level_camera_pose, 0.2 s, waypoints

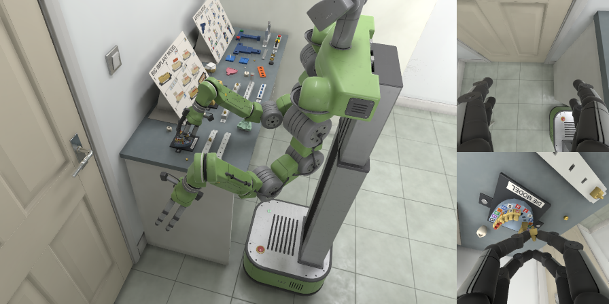R -165 1007 1082, -47 87 -16, 33 0 -95, 7, tips 18 -10 146, 18 13 147, -18 4 146, -18 -6 146. L -149 905 638, -44 89 12, 26 0 97, 126, tips 18 74 147, 18 -74 147, -18 -74 147, -18 74 147. Base. Camera 1085, 2 71 70, 100 -3 0
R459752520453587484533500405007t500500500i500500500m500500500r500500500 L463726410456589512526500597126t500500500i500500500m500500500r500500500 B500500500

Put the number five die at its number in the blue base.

R458753521453587484532500405000t500513494i500481491m500482490r500517492
